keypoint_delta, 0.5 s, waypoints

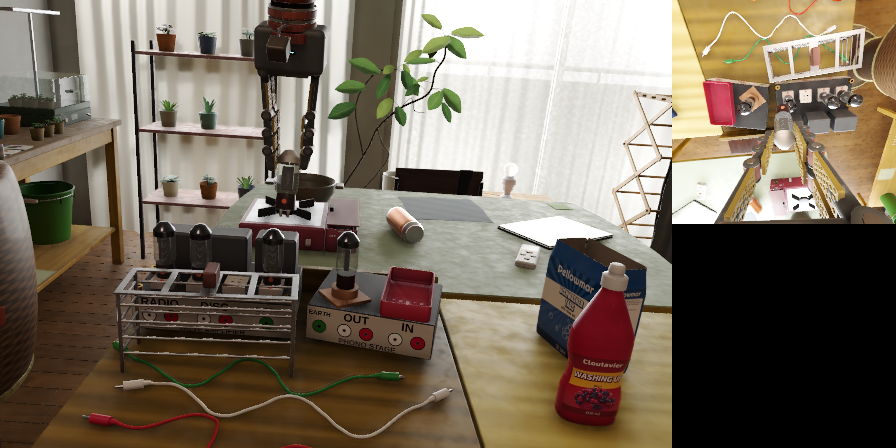R -58 163 822, 0 98 19, -100 -2 8, 31. Base. Camera 445, 2 31 95, 100 -6 0

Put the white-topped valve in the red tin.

R646518589453483359515485358 B500500500
